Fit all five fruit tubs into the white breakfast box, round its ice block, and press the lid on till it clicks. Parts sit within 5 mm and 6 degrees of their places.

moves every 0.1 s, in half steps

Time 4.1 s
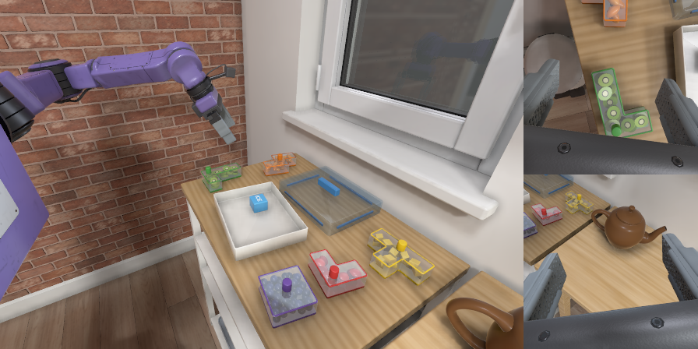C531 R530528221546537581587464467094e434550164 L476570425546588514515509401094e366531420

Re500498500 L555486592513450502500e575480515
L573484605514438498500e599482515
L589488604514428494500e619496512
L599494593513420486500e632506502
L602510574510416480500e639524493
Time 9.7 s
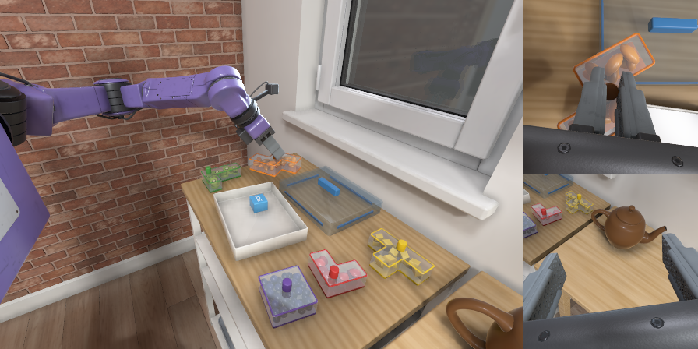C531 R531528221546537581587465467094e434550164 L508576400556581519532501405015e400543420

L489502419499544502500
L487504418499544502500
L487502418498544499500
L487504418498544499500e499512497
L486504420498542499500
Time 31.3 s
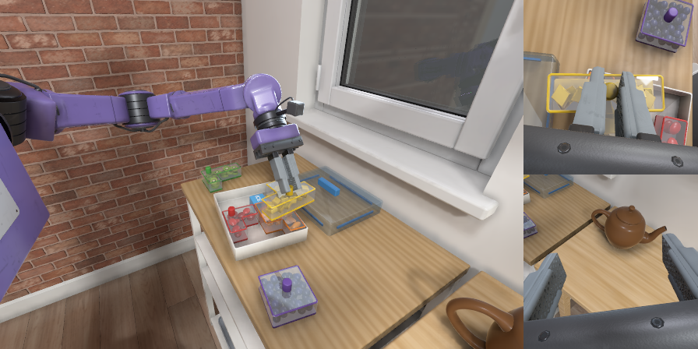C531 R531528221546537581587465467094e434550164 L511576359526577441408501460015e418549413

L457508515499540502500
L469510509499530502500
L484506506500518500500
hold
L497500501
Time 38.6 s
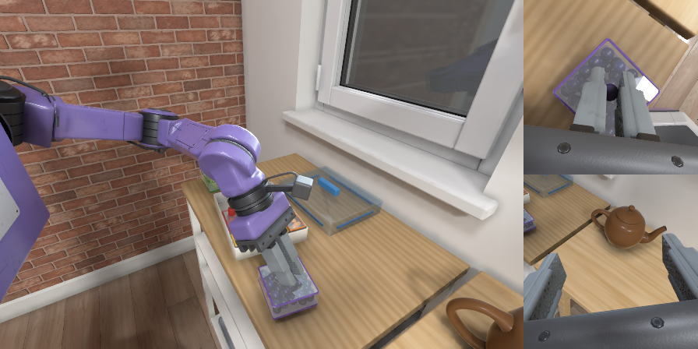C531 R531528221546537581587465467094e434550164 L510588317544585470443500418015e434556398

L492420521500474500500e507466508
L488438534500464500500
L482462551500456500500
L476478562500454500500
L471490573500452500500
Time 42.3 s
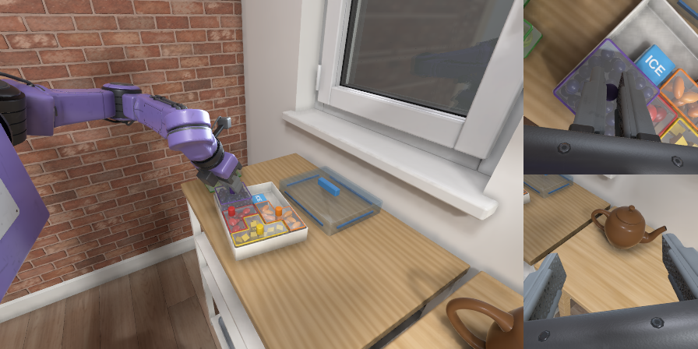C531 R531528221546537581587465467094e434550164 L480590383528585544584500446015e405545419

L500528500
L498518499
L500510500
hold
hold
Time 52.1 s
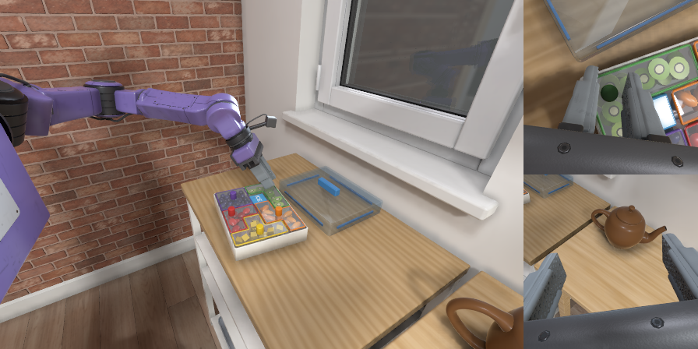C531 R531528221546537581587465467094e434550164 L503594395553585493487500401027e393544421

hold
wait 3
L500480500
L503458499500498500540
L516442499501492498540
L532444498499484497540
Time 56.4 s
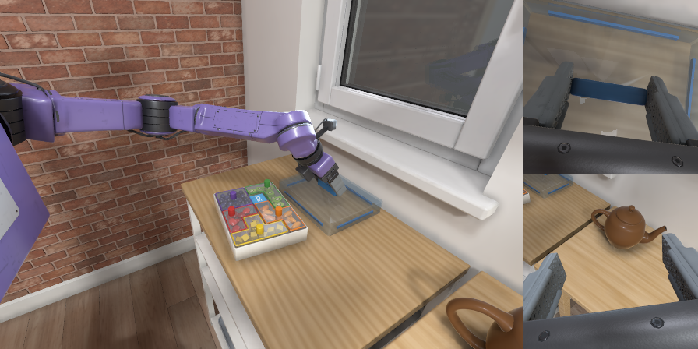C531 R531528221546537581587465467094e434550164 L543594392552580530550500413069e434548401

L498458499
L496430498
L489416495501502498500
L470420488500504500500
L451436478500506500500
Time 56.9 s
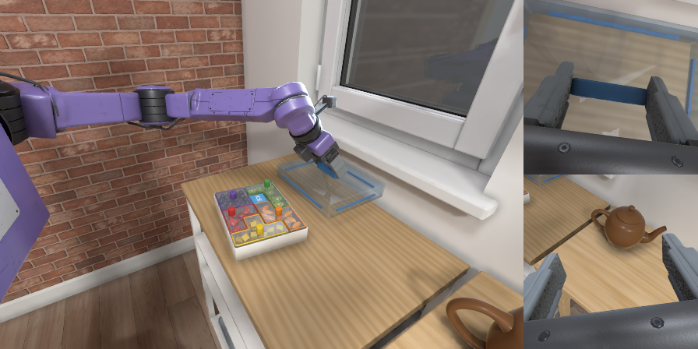C531 R531528221546537581587465467094e434550164 L540579391553580529548500412069e433543404

L428460469500508500500
L409478462500508500500
L397490456502508501500
L390496453499508502500e434498539
L386502451499508502500e434502535
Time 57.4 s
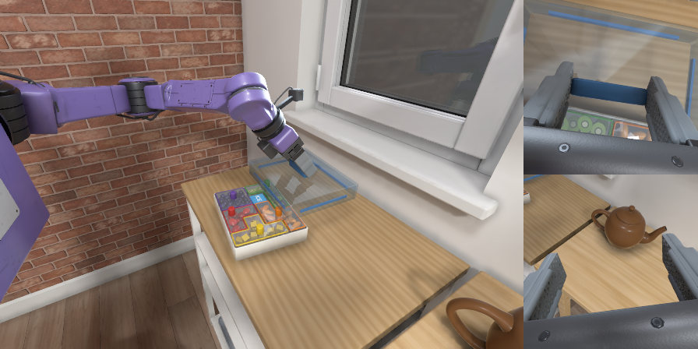C531 R531528221546537581587465467094e434550164 L519574382555579526543500410069e420540413

L386506451499508502500
L393510454499508502500
L407512459499508502500
L428516469499506502500
L451518478499506502500
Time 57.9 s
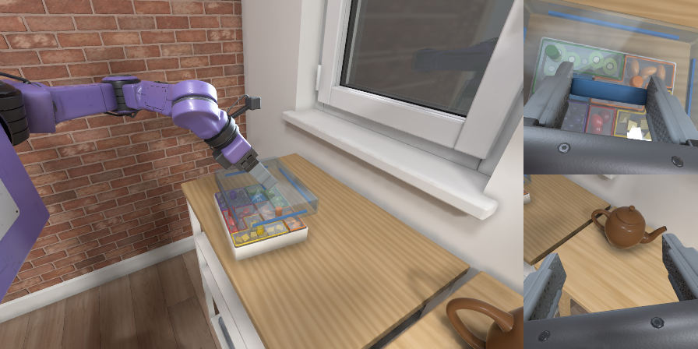C531 R530528221546537581587465467094e434550164 L498576373556580522538500407069e407540419

L475514488
hold
hold
hold
L498510499
L499520497
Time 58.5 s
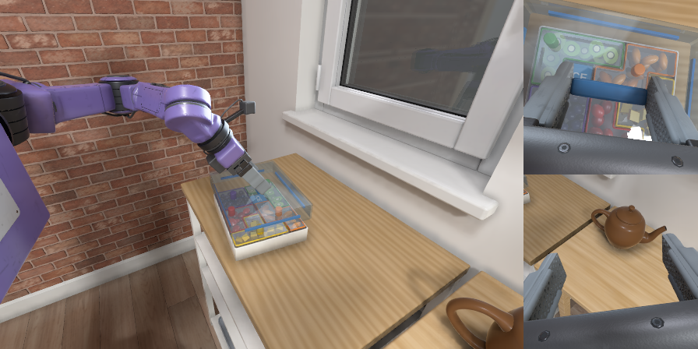C531 R531528221546537581587465467094e434550164 L496578372556580521536500407069e405540419

L499528497
L501526498
L500526500
L500522500
L500522500
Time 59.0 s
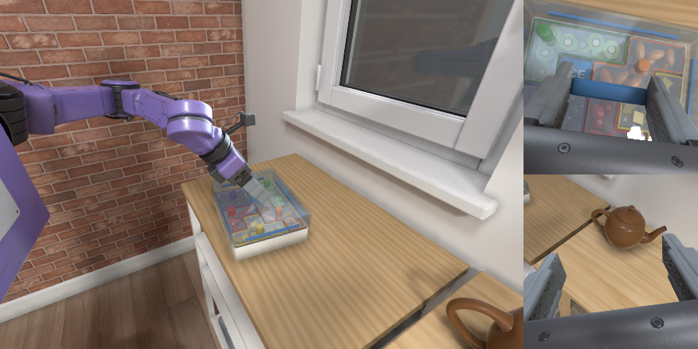C531 R531528221546537581587465467094e434550164 L496584372556580521536500407069e405543419

L500522500
L498524499
L498524499
L498526499
L499532502
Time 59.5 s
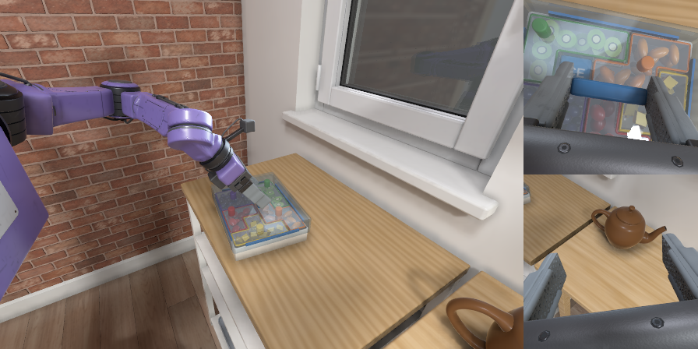C531 R530528221546537581587464467094e434550164 L496587372557579522536500407069e405544419

L500532500
hold
L500534500
hold
hold
L500520500e502512496
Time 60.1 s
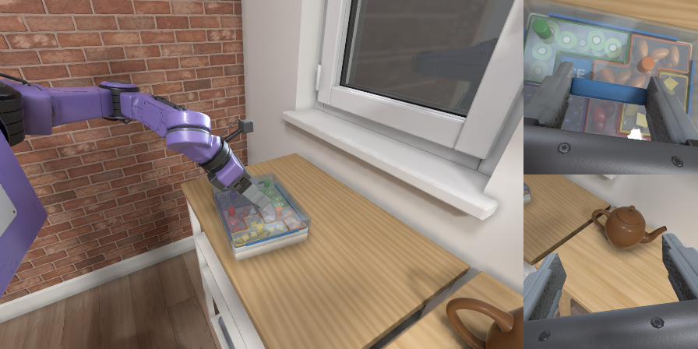C531 R530528221546537581587464467094e434550164 L496587372558578522536500407069e405544419

L500508500
L500502500
L500496500
L500494500
hold
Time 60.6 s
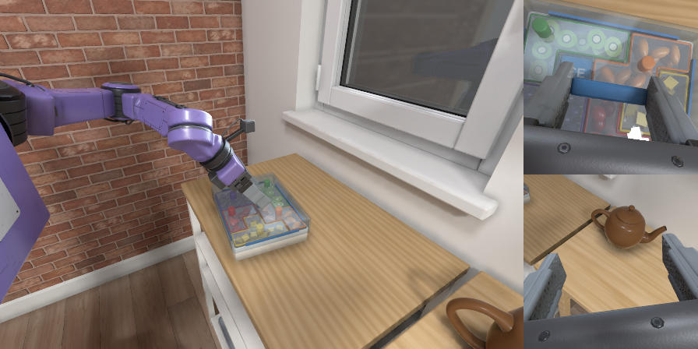C531 R531528221546537581587465467094e434550164 L496587372556580522536500407069e405544419

hold
L500494500500500500512
hold
hold
hold
hold
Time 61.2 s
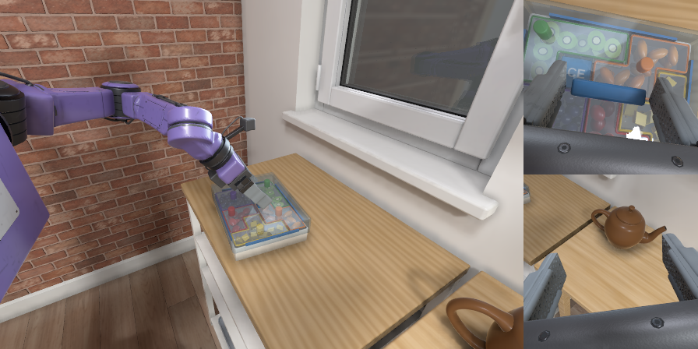C531 R531528221546537581587465467094e434550164 L496586372556580522536500407081e405544419

hold
L498502499
hold
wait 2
L498478499
L493456496
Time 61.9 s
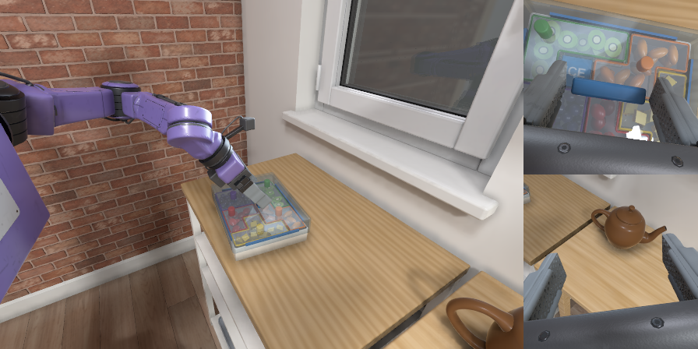C531 R531528221546537581587465467094e434550164 L496585372556580522536500407081e405544419

L481430493
L470420488
L462422486
L462432486
L468444489
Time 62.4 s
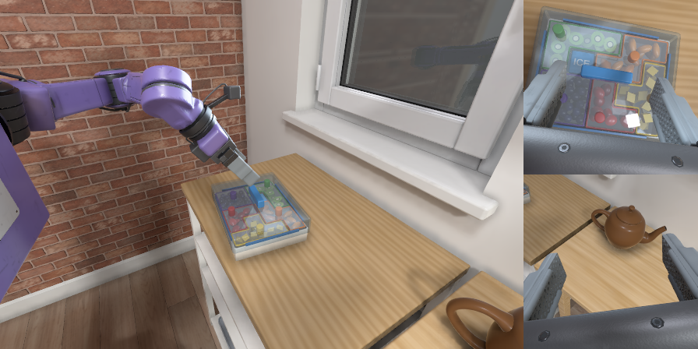C531 R531528221546537581587465467094e434550164 L489568369557580522536500407081e404537420

L478448491
L487466496
L495484497
hold
hold
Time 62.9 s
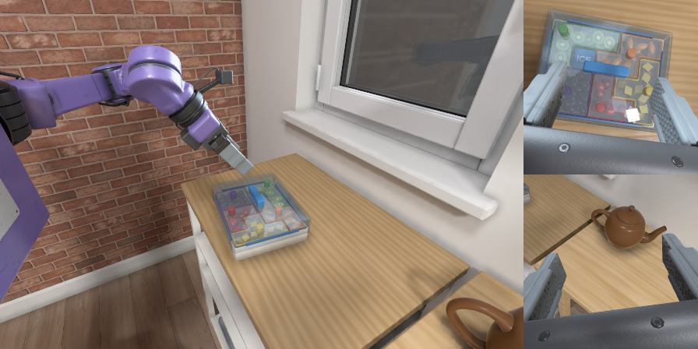C531 R531528221546537581587465467094e434550164 L486563368556580522536500407081e403534420

hold
hold
hold
hold
hold
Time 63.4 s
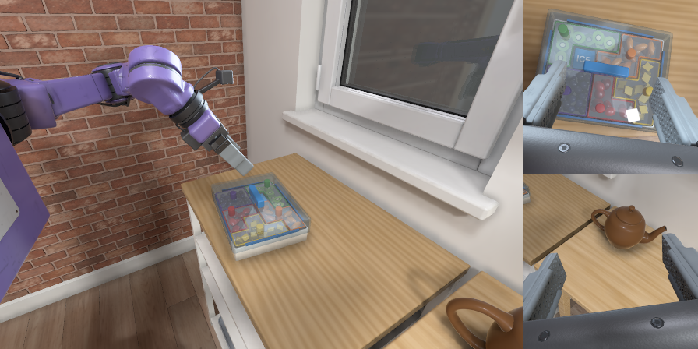C531 R531528221546537581587465467094e434550164 L487563368556580522536500407081e403534420

hold
hold
hold
hold
hold
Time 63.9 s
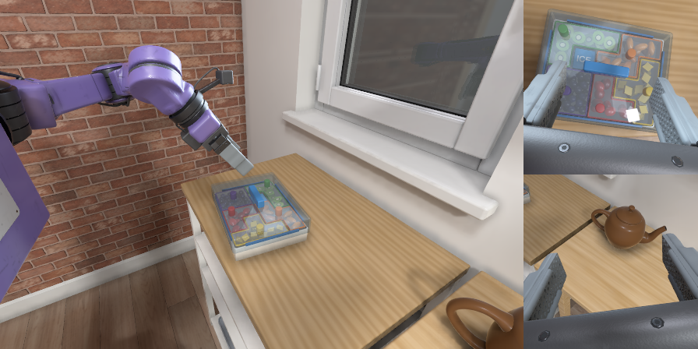C531 R531528221546537581587465467094e434550164 L487563368556580522536500407081e403534420

done
